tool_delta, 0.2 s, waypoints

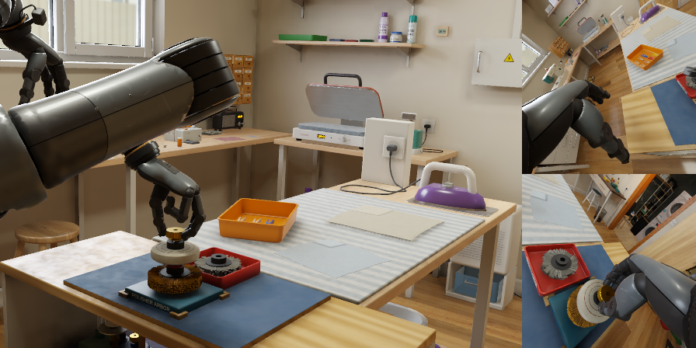R -139 311 1021, -1 100 -1, 99 1 -10, 28, tips 16 21 123, 25 66 125, 6 65 125, -14 42 56. L -418 98 1144, 0 100 0, -30 0 -95, 96, tips 17 13 122, 29 -106 123, 6 -107 125, -18 -107 121. Camera 1291, 1 19 98, 100 -4 0

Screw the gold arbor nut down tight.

R502498500500500549485t503511498i500494498m500494497r500500501 L499499500500500500500
